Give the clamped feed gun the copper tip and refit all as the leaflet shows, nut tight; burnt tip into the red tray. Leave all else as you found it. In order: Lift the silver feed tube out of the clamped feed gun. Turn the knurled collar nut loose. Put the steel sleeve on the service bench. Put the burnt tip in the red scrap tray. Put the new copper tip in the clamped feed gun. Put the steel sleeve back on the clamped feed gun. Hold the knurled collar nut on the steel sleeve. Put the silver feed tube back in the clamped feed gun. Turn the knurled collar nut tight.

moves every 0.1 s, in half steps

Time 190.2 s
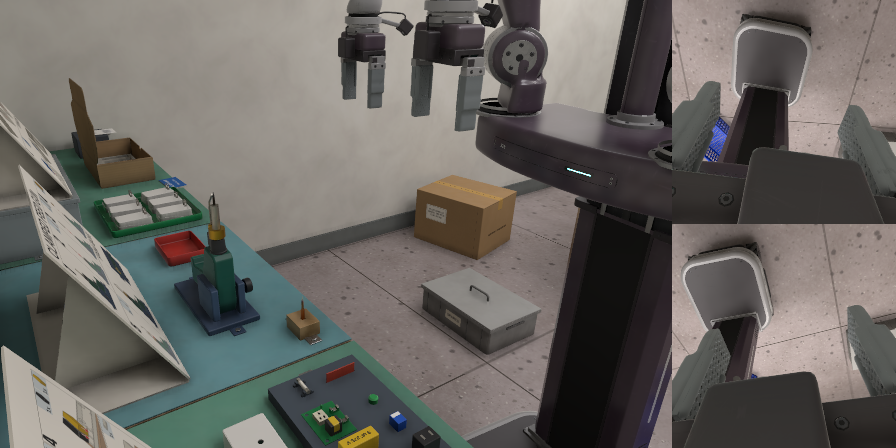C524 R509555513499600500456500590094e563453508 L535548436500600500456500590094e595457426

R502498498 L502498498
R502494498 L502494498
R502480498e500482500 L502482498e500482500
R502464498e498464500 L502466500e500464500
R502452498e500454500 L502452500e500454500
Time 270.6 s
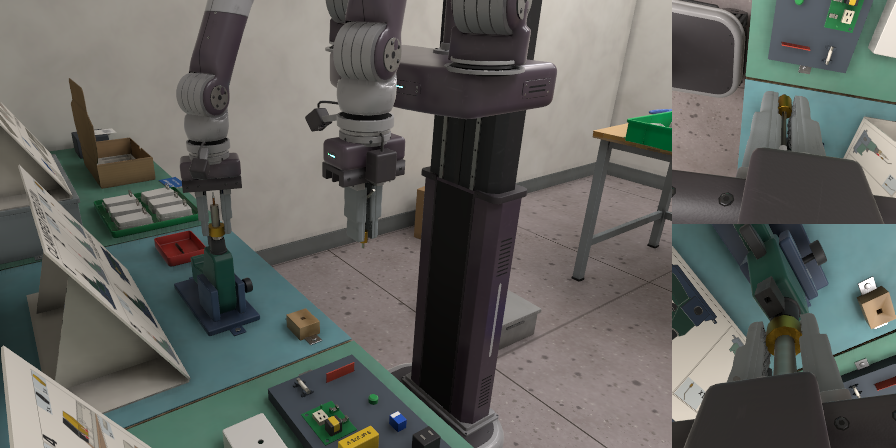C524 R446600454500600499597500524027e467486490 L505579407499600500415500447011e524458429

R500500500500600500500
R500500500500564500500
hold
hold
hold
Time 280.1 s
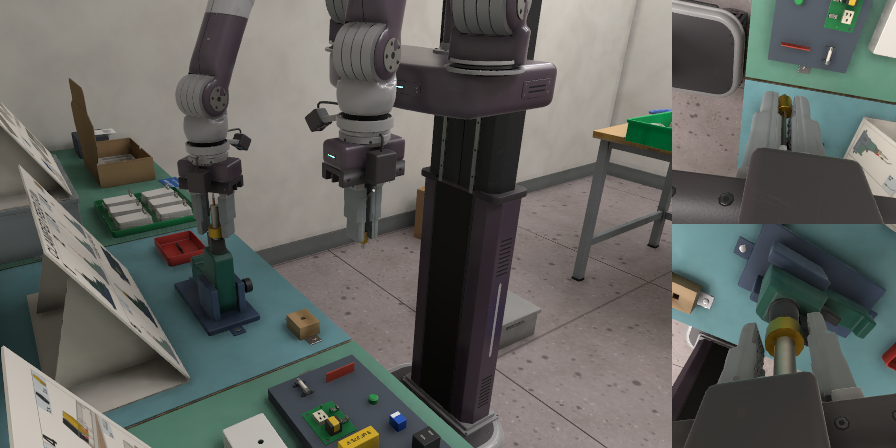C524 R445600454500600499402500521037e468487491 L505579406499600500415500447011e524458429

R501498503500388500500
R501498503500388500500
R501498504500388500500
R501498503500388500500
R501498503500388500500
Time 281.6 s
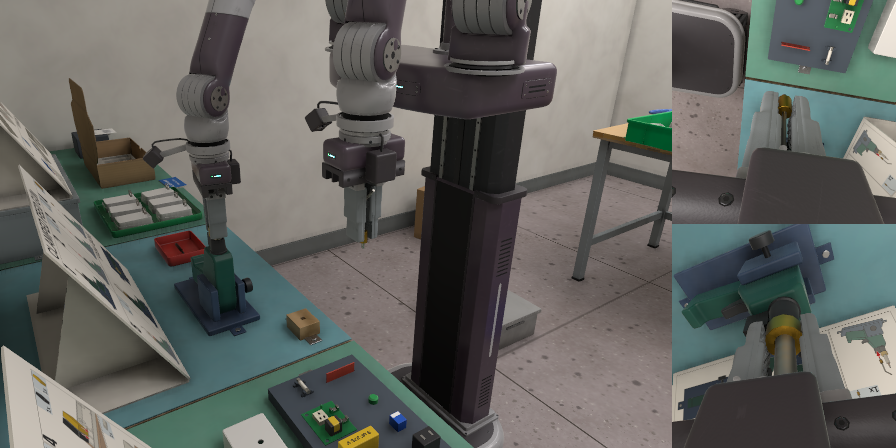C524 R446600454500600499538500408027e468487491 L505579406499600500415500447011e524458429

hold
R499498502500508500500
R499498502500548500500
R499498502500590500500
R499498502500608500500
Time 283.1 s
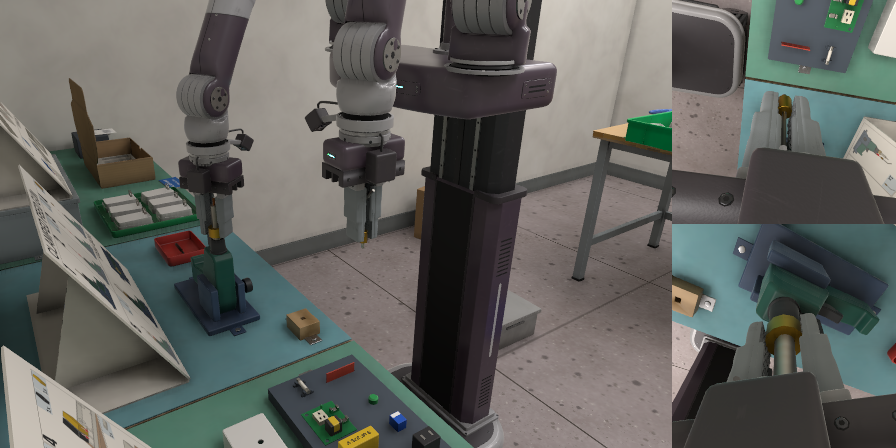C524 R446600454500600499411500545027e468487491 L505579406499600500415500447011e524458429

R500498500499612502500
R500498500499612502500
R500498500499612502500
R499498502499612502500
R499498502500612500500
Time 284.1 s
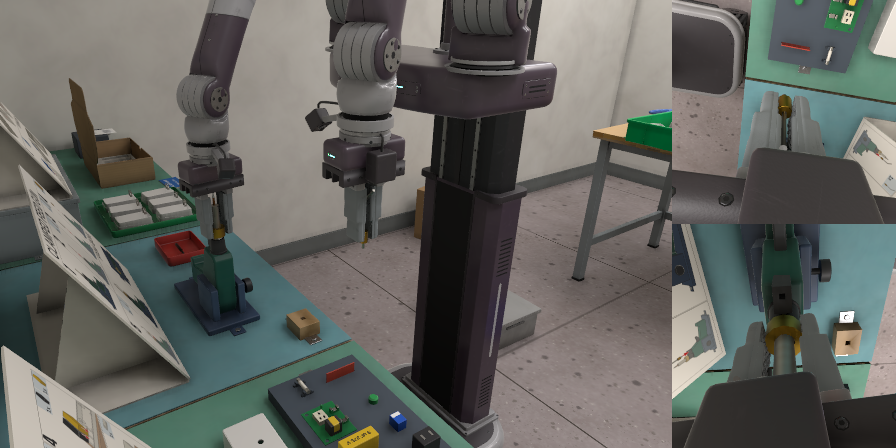C524 R446601454500600499584501555027e468487491 L505579406499600500415500447011e524458429

R499498502500612500500
R499498502500612500500
R499498502499604502500
R499498502499566502500
hold
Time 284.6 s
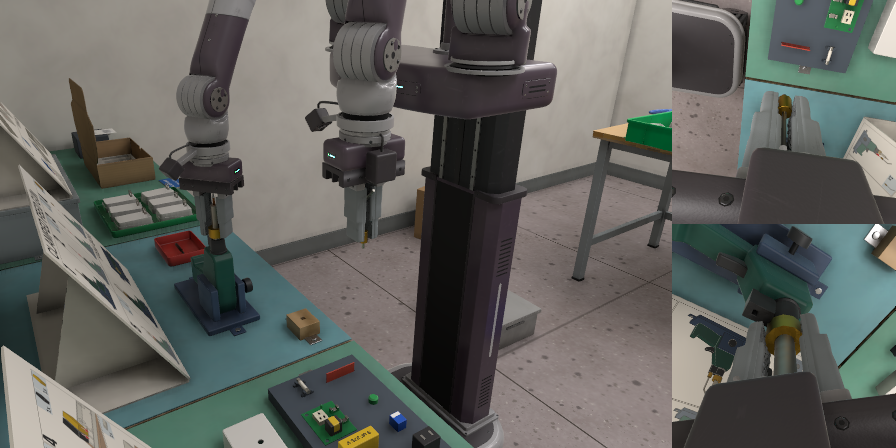C524 R446601454500600499596500471027e468488491 L505579406499600500415500447011e524458429

hold
hold
R499498502500500500510
hold
hold
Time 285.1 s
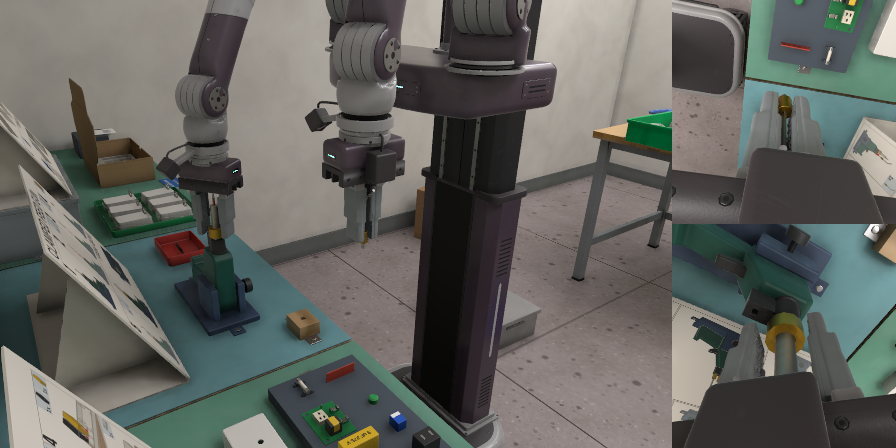C524 R445601454500600499594500467037e468488491 L505579406499600500415500447011e524458429

hold
R503498503500474500500
R503498503500430500500
R501498503500400500500
R499500502500390500500
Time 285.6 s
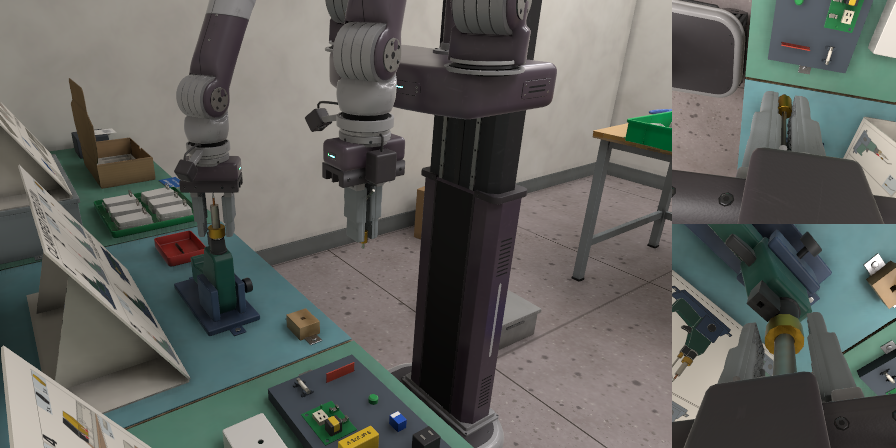C524 R446601454500600500599500510037e468488491 L505579406499600500415500447011e524458429

R499500502500388500500
R501498503500388500500
R501498504500388500500
R501498504500388500500
R501498503501388498500
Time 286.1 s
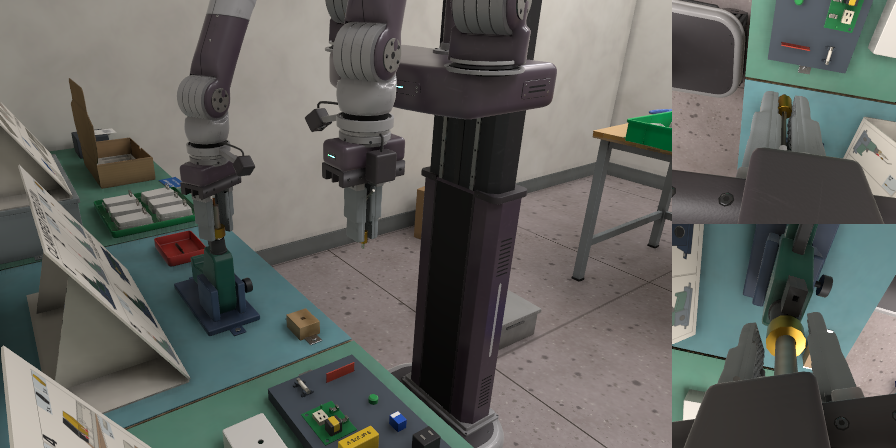C524 R446601454499600500550501586037e468488491 L505579406499600500415500447011e524458429

R501498503501388498500
R501498503500388500500
R501498503500390500500
R501498503500388500500
R499498502500388500500
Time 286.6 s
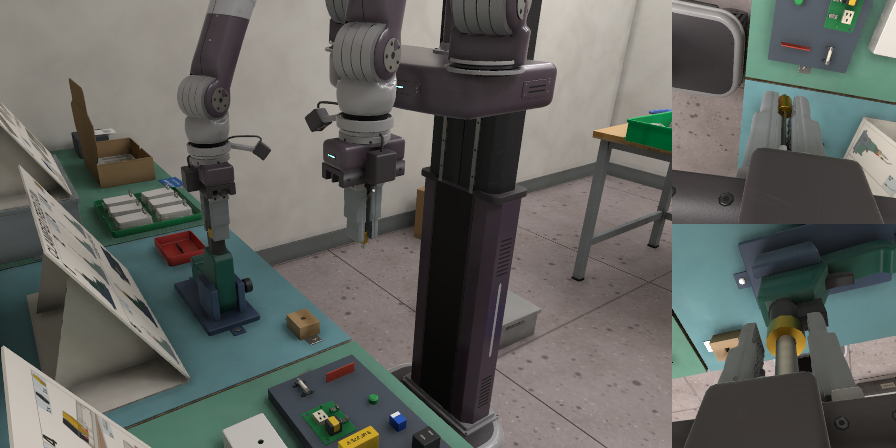C524 R446601454499600500451500587037e468488491 L505579406499600500415500447011e524458429

R499498502501388498500
R501498503501388498500
R501498504500388500500
R501498504500388500500
R501498503500388500500
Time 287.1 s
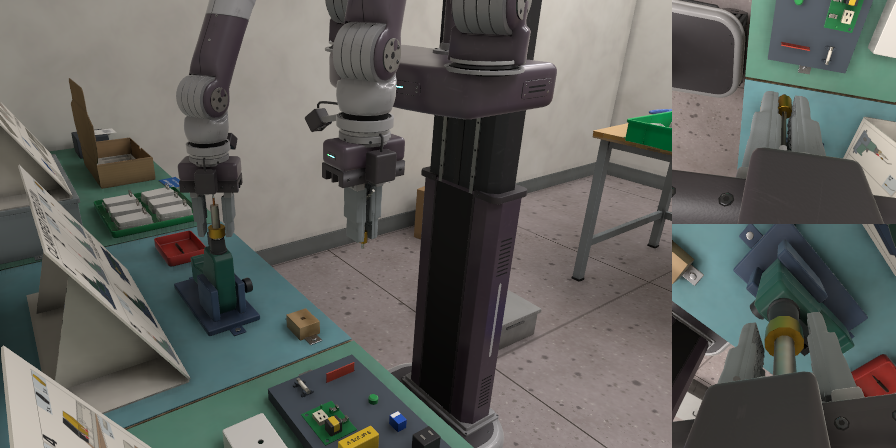C524 R446601454500600500401500490037e468488491 L505579406499600500415500447011e524458429

R501498503500390500500
R501498503500388500500
R501498503500388500500
R499498502500388500500
R499498502500388500500
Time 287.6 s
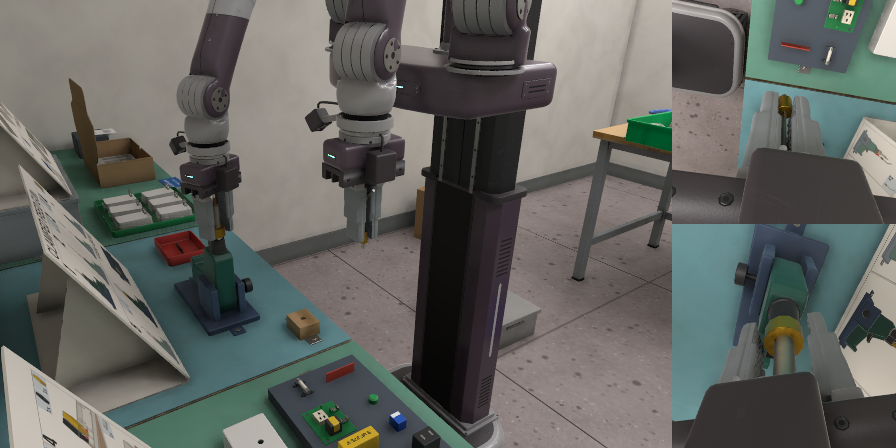C524 R446601454500600500458500409037e468488491 L505579406499600500415500447011e524458429

R501498503500388500500
R501500503500388500500
R501498503500412500500
R501498504500456500500
hold
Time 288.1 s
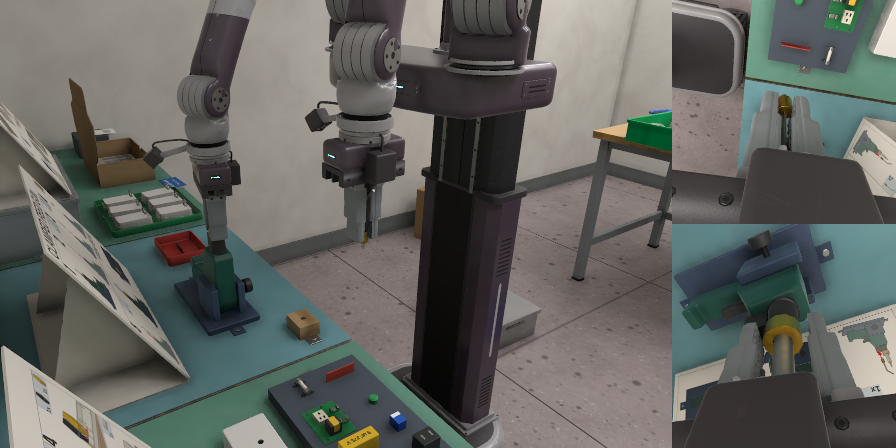C524 R446601454499600500538500408037e468488491 L505579406499600500415500447011e524458429

hold
R499498502498502499464
hold
R501498503
hold
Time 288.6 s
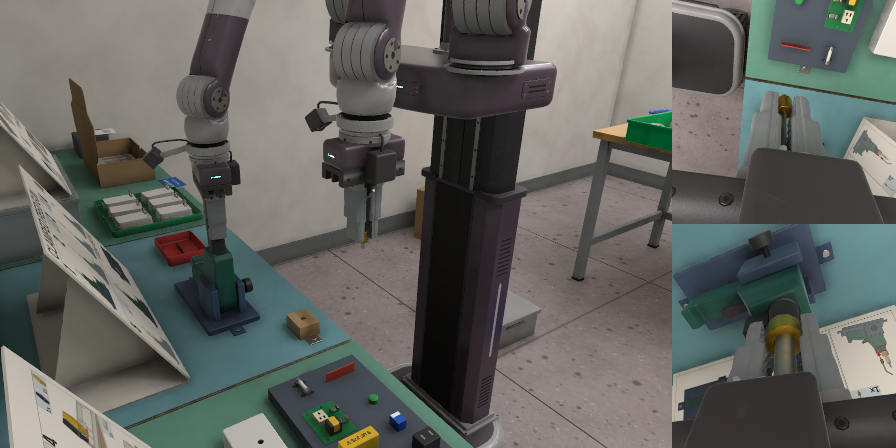C524 R446601454500600499538500407027e468488491 L505579406499600500415500447011e524458429

R501498503500526500500
R501498503500570500500
R501498503500600500500
R502498501500610500500
R502498501500612500500
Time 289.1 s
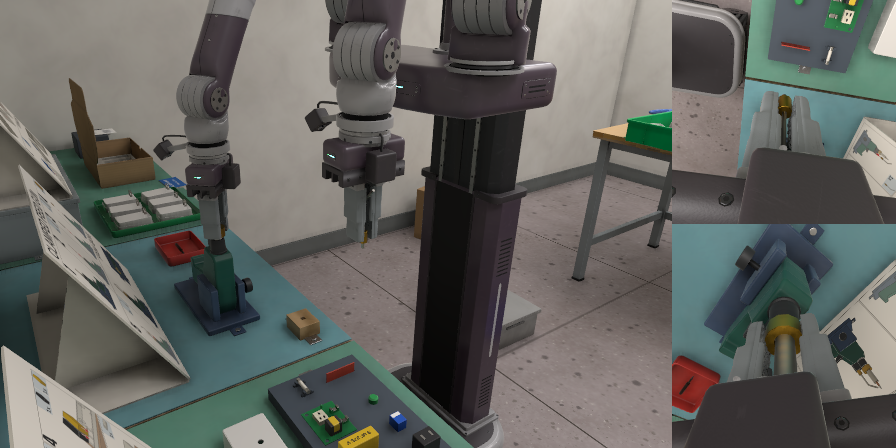C524 R446601454500600500484499401027e468488491 L505579406499600500415500447011e524458429

R502498501500612500500
R502498501500612500500
R502498501500612500500
R500498500499612502500
R500498500499612502500
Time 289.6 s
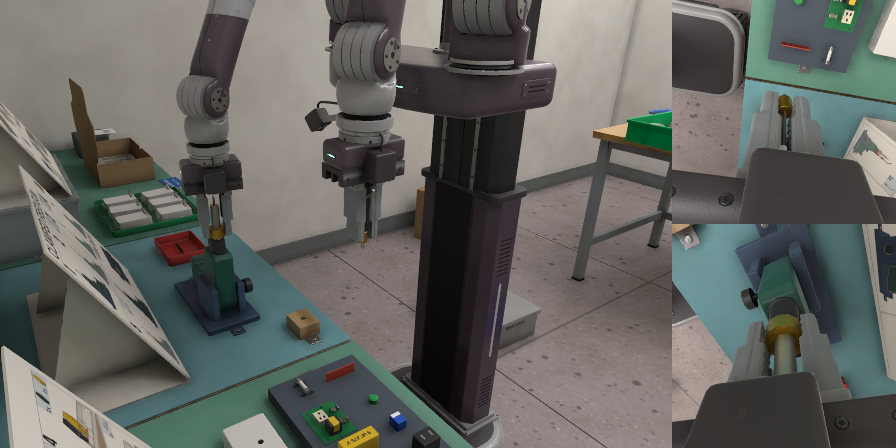C524 R446601454500600500403500474027e468488491 L505579406499600500415500447011e524458429

R500498500499612502500
R500498500499612502500
R500498500499612502500
R500498500499612502500
R500498500499612502500
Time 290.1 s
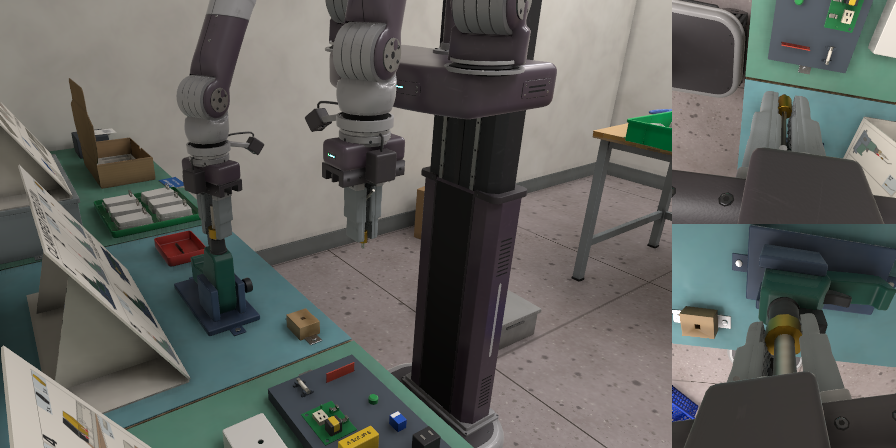C524 R446601454500600499429500570027e468488491 L505579406499600500415500447011e524458429

R500498500499612502500
R500498500499612502500
R498498499499612502500
R497498501499614502500
R499498502499612502500
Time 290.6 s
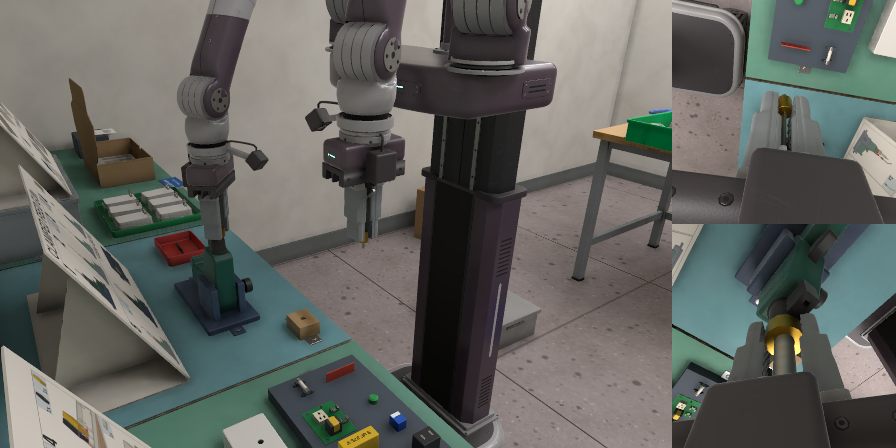C524 R446601454500600499525501597027e468488491 L505579406499600500415500447011e524458429

R499498502502612501500
R499498502502612501500
R499498502499612502500
R499498502499612502500
R499498502499612502500
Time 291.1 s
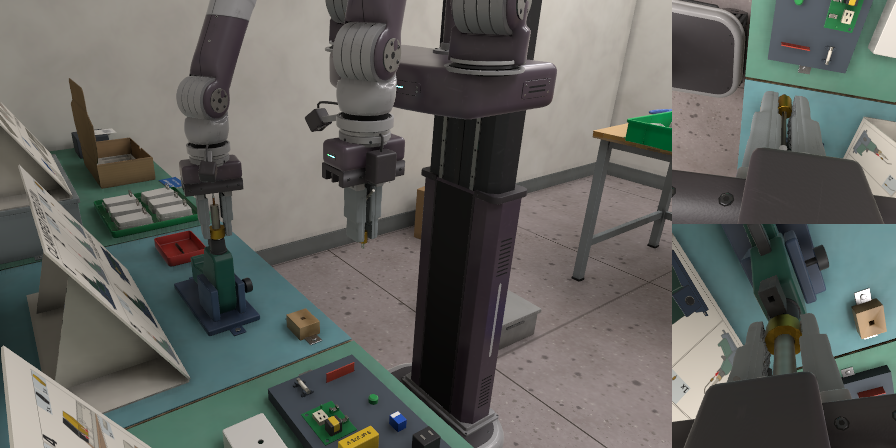C524 R446601454500600499593500537027e468488491 L505579406499600500415500447011e524458429

R499498502499612502500
R499498502499586502500
R499498502499544502500
hold
hold
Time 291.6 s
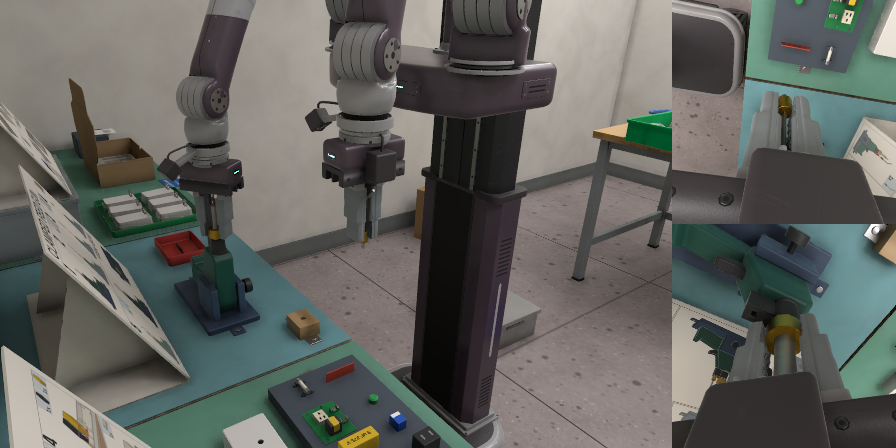C524 R446601454500600499594500466027e468488491 L505579406499600500415500447011e524458429

R501498503500498500510
hold
hold
hold
R501498503499494502500
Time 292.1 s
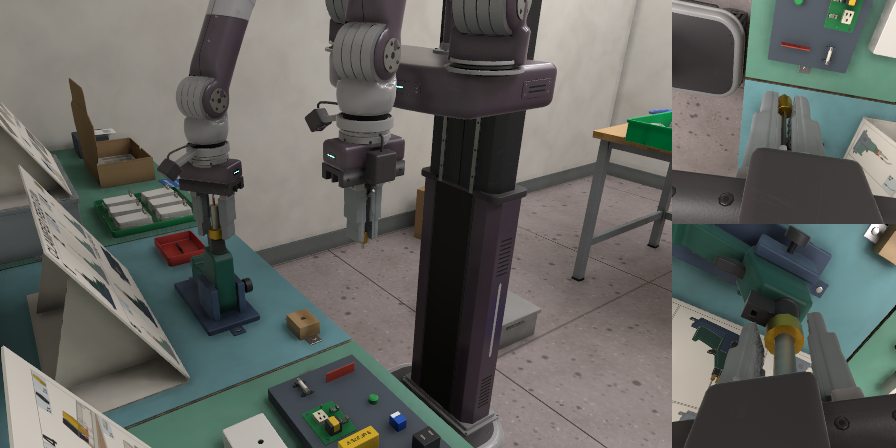C524 R446601454500600499594500467037e468488491 L505579406499600500415500447011e524458429

R501498503499454502500
R501498504500412500500
R499498504500392500500
R499498502500388500500
R501498503500388500500
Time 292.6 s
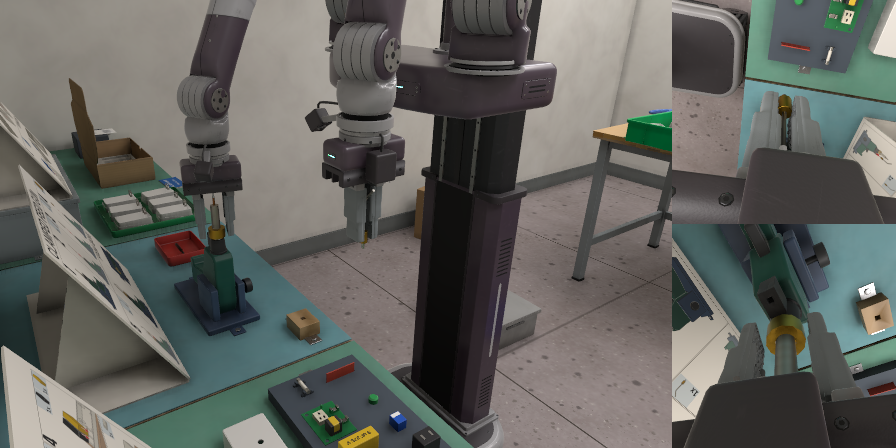C524 R446601454499600499592501540037e468488491 L505579406499600500415500447011e524458429

R501498503500388500500
R501498503500388500500
R501498503501388498500
R501498503503388499500
R499500502500388500500
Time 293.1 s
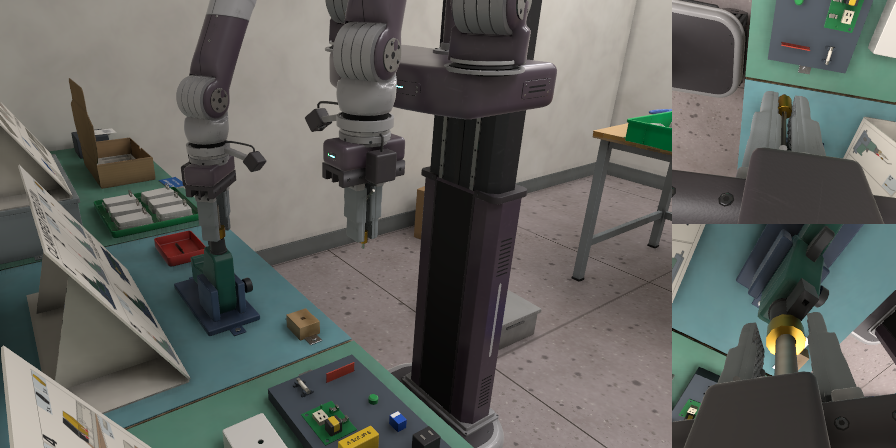C524 R446601454500600500511500599037e468488491 L505579406499600500415500447011e524458429

R501500503500388500500
R501498504500388500500
R501498504500388500500
R501498503500388500500
R501498503500388500500
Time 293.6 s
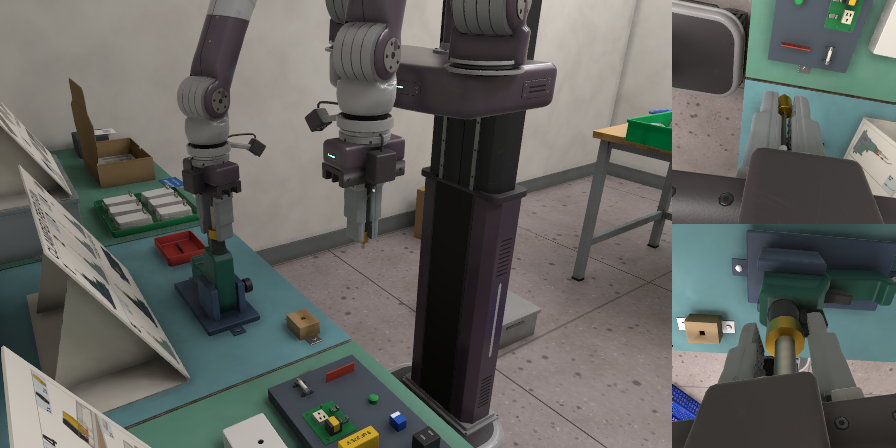C524 R446601454499600499419500559037e468488491 L505579406499600500415500447011e524458429

R499498502500388500500
R499498502500388500500
R501498503500388500500
R501498503500388500500
R501498503500388500500
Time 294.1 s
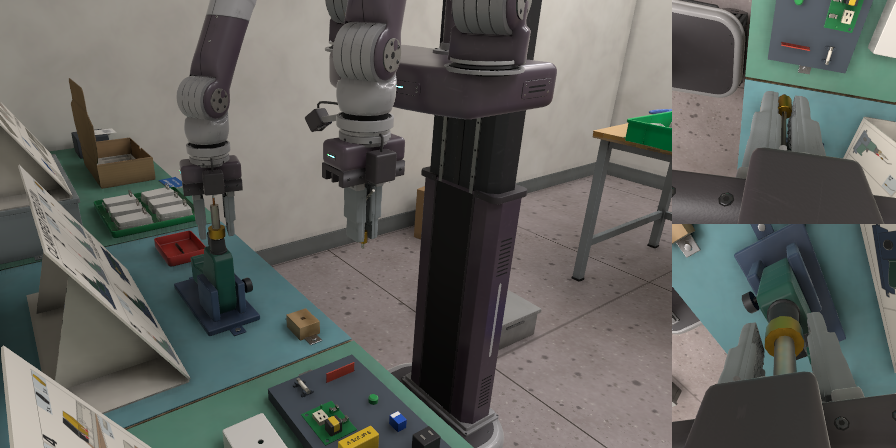C524 R446601454500600499408499460037e468488491 L505579406499600500415500447011e524458429

R501498503500388500500
R501498504500388500500
R501498504500388500500
R501498503500388500500
R499498502500388500500
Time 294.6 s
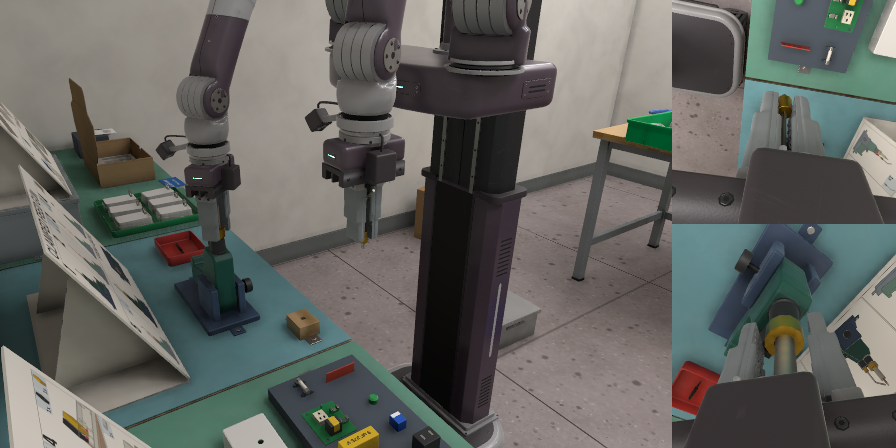C524 R446601454500600500489500401037e468488491 L505579406499600500415500447011e524458429

R499498502500396500500
R501498503500434500500
hold
hold
R501498503500500500464
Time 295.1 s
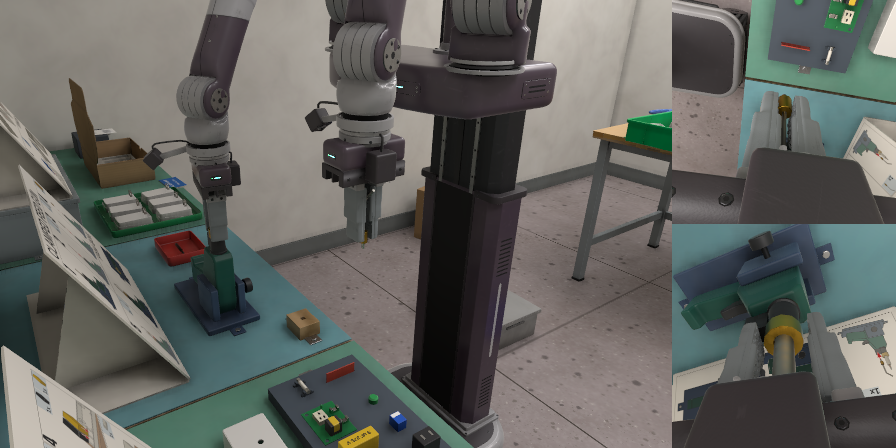C524 R446601454500600500538500408037e468488491 L505579406499600500415500447011e524458429

hold
hold
hold
R499498502497508501500
R499498502497546501500
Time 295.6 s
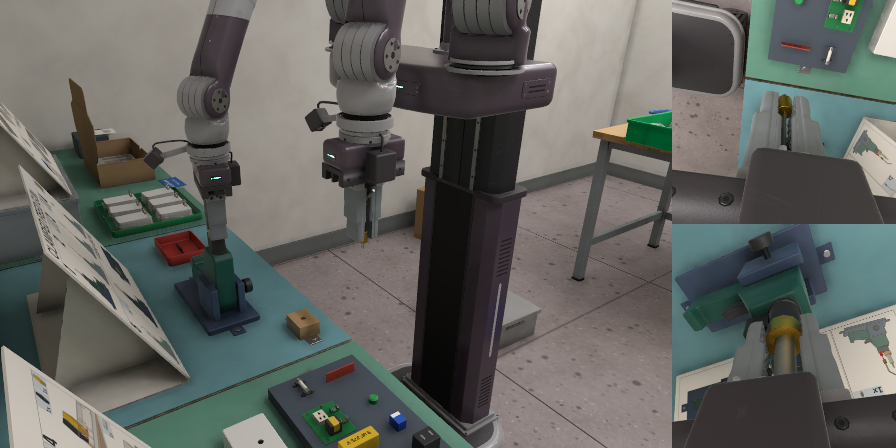C524 R446601454500600500532500405027e468488491 L505579406499600500415500447011e524458429

R499498502499586502500
R500498500500606500500
R500498500499610502500
R499498502499608502500
R499498502497608501500
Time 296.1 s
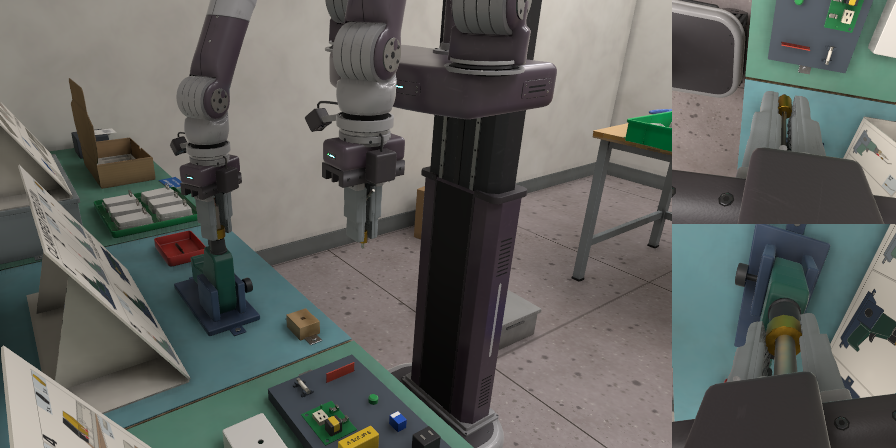C524 R446601454500600500440500420027e468488491 L505579406499600500415500447011e524458429

R499498502497608501500
R499498502499610502500
R499498502499610502500
R499498502499608502500
R499498502499610502500
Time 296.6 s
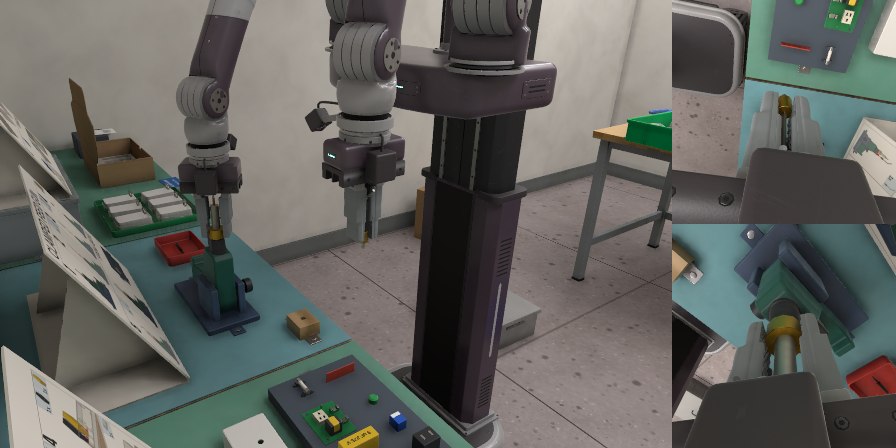C524 R446601454500600500400500510027e468488491 L505579406499600500415500447011e524458429

R499498502499610502500
R499498502499608502500
R499498502499608502500
R499498502501610503500
R499498502501610503500
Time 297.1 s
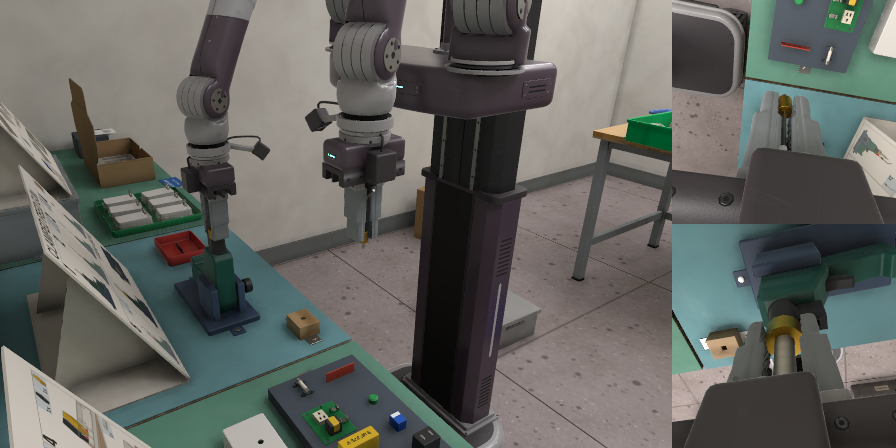C524 R446601454500600499456500590027e468488491 L505579406499600500415500447011e524458429

R499498502500610500500
R499500502500608500500
R500500500500608500500
R500500500500610500500
R500500500500610500500
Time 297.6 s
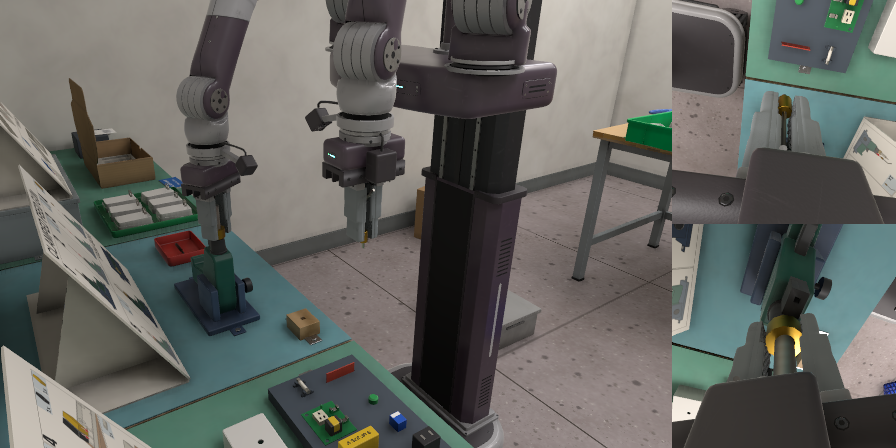C524 R446601454500600499545501589027e468488491 L505579407499600500415500447011e524458429

R500498500499606502500
R500498500500592500500
R500498500500578500500
R500498500499572502500
R500498500499566502500
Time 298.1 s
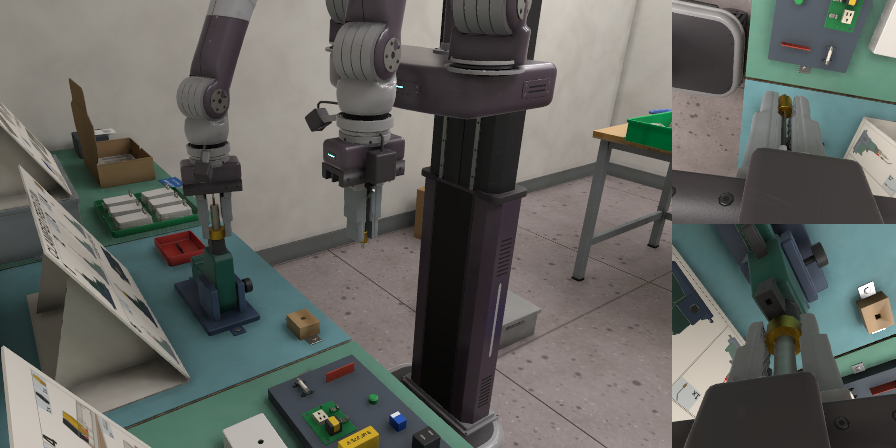C524 R446601454500600499597500522027e468488491 L505579407499600500415500447011e524458429

R500498500500542500500e496496492 Le502500501
hold
R500498500499506502500
hold
hold
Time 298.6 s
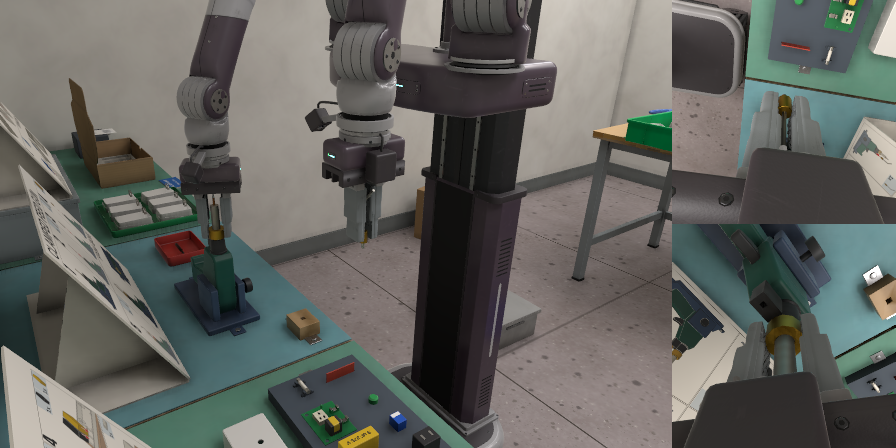C524 R446601454500600500599500511027e468488490 L505579406499600500415500447011e524458429

R499498502500516500500
R499498502500528500500
R499498502499522502500
hold
hold
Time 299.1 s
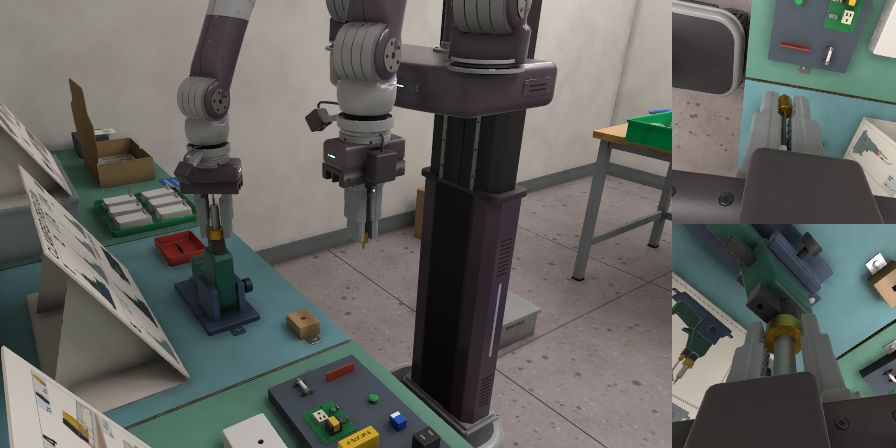C524 R446601454500600500600500498028e468488490 L505579406499600500415500447011e524458429

R499498502500502500518
hold
hold
hold
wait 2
R503488503
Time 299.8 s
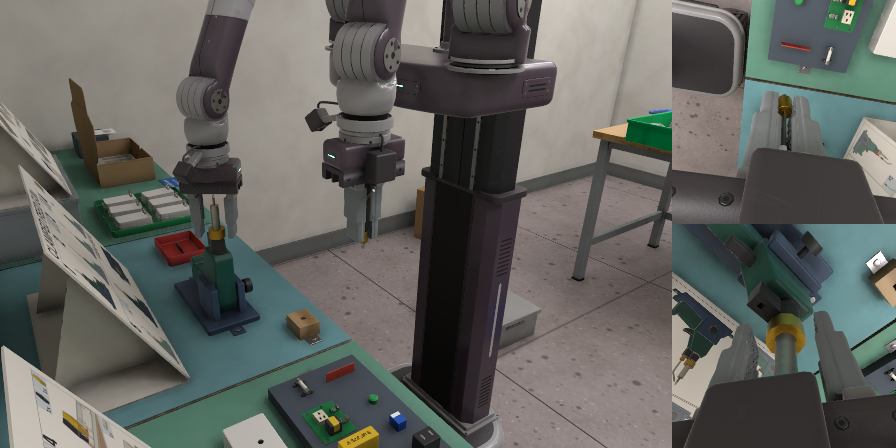C524 R446601454500600500600500497046e468488490 L505579406499600500415500447011e524458429

R503472503
R501446503
R503424503
R503410503
R502410505 L501498504
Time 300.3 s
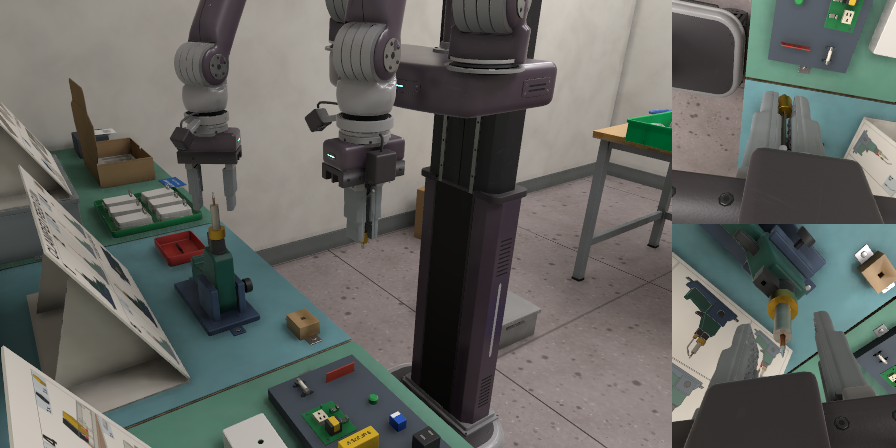C524 R446588454499600499600501497046e470475493 L505579406499600500415500447011e524458429

R500428517 L494498513
R496450535 L483500526
R492470561 L465502547
R488482585 L448502565
R487488599 L439502578
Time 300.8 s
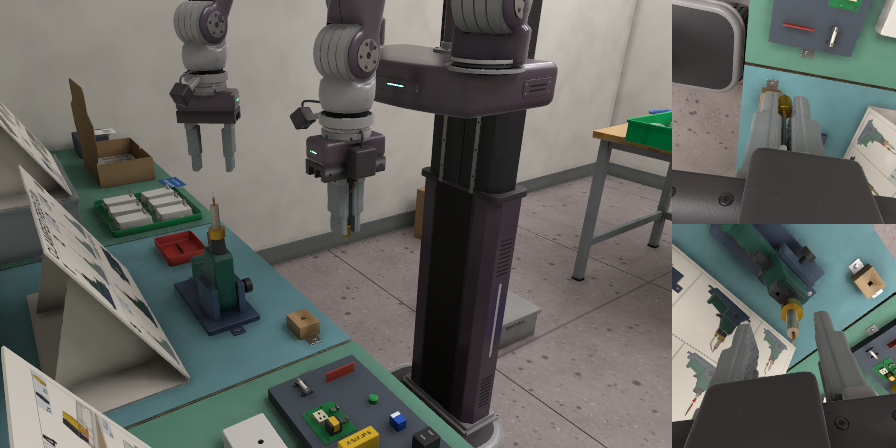C524 R444574465499600499600501498046e470462503 L498580415500600500415500447011e518458435

R487488605 L435504585
R487488605 L433506589
R487488605 L433506589
R487488605 L432504587
R489486606 L432504587
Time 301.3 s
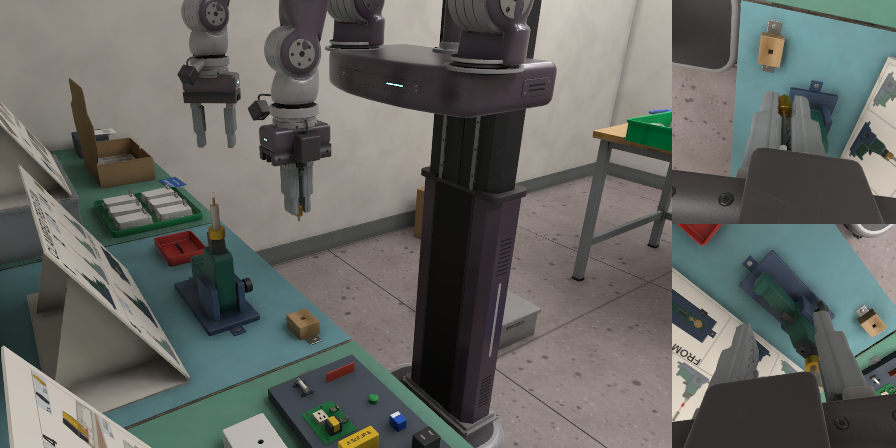C524 R440571493499600499600501498046e467454518 L480582438500600499415500447011e506461449

R487486604 L432506587
R487488604 L434506587
R487488604 L432504587
R487488604500500500500 L431506582
R488488595 L428510566
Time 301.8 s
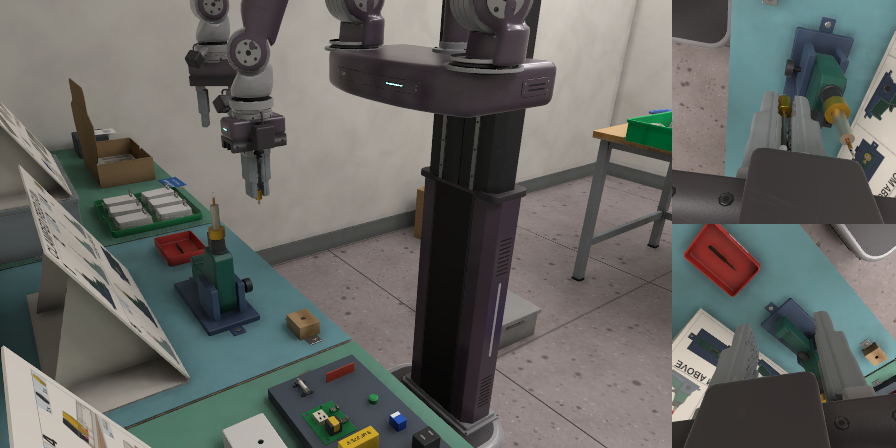C524 R436568521499600498600501498046e465448535 L461584460500600500415500447011e496466465

R490490583 L424516543
R494492561 L420522510
R498494537 L425528485
R499496515 L448534480
R501498504 L471538486
